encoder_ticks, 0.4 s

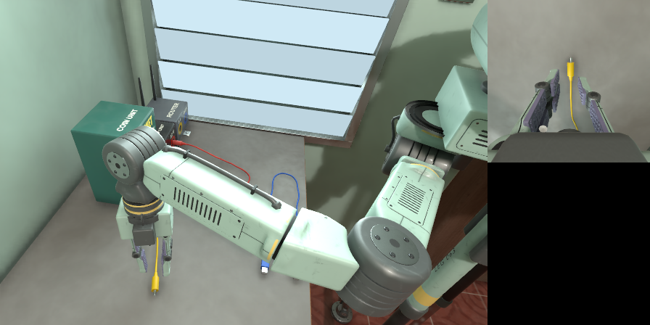R joints -82 98 85 88 -92 -100 -126, 653 370 63, -7 11 -99, 86 51 0, 30. Torso joints 595. Base. Camera 416 606 597, 24 -72 -65, -92 -38 8
1116,3162,3010,3044,1004,905,613,30,595,0,0,2048

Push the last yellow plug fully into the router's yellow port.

1116,3143,3023,3047,1023,919,604,30,595,0,0,2048
